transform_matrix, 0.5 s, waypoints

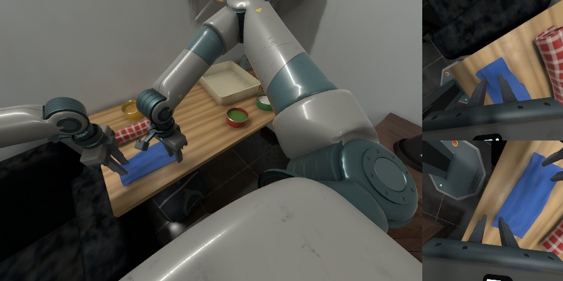R 430 -81 52, 3 0 -100, 94 34 3, 34. L 495 103 53, -4 0 -100, 94 -33 -4, 34. Base. Head -34 54. Camera 117 -41 545, 49 -33 -81, -56 -83 0
right matrix: -0.340 0.940 0.030 0.430 0.940 0.340 -0.001 -0.081 -0.011 0.028 -1.000 0.052; gripper: 0.034
left matrix: 0.335 0.942 -0.038 0.495 0.942 -0.335 -0.001 0.103 -0.014 -0.035 -0.999 0.053; gripper: 0.034
base: 0.000 0.000 0.000
head: -0.591 0.934

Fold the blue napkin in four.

right matrix: -0.829 0.552 0.086 0.422 0.554 0.832 -0.003 -0.031 -0.074 0.046 -0.996 0.054
left matrix: 0.827 0.556 -0.090 0.550 0.558 -0.830 -0.005 0.054 -0.077 -0.046 -0.996 0.053
